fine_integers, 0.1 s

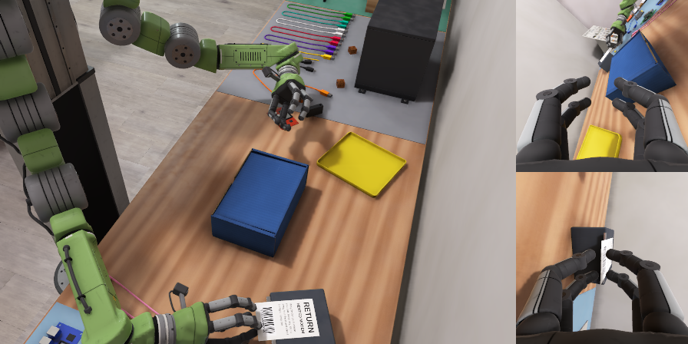R 661 -303 79, 72 65 -26, 19 18 97, 14, tips 18 -16 145, 18 14 145, -18 14 145, -18 -14 145. L 513 207 144, 42 -90 -9, -58 -19 -79, 34, tips 18 25 146, 18 -25 147, -18 -25 146, -18 25 147. Base. Camera 827 -660 891, -29 63 -72, 90 44 3
66126,-30310,7940,8715,19800,15151,1407,1836,-1632,14532,1842,1375,14496,-1842,1360,14508,-1842,-1372,14489,51274,20720,14379,11581,-18954,20118,3357,1845,2470,14629,1842,-2487,14662,-1842,-2467,14633,-1842,2482,14652,0,0,0

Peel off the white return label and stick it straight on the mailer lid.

67158,-29634,7826,8729,19815,15145,1970,1836,-1810,14631,1842,1764,14653,-1842,1849,14665,-1842,-1764,14646,51303,20733,14362,11577,-18943,20123,3330,1845,2465,14632,1842,-2454,14653,-1842,-2476,14618,-1842,2533,14635,1,6,-3
